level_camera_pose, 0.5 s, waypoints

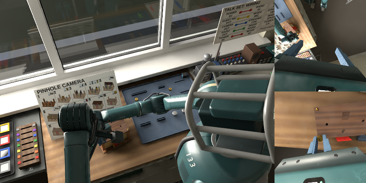R -197 1124 600, 0 100 1, 79 -1 62, 18. L -140 659 299, 0 100 0, -28 0 -96, 110. Base. Camera 1226, -1 77 63, 100 2 0
R451781400500600501579499562018 L465665325500600500472500404110 B500500500

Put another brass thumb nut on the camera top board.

R450781400500600501590500457000
